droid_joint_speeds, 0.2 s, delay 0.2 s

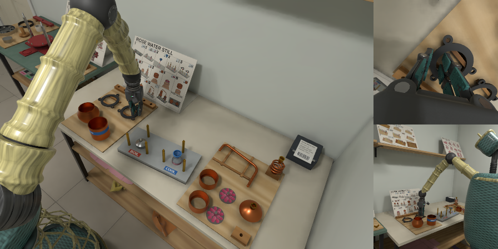R joints 127 -3 15 98 -19 -31 5, 756 -68 35, 0 0 -100, -39 92 0, 24. Torso joints 588. Base. Camera 30 -694 913, 63 28 -72, 46 -89 5

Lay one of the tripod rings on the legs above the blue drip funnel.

[0.17, 0.04, 0.03, 0.05, 0.02, -0.12, -0.03, 0.88, 0.000, 0.000, 0.000, 0.00]
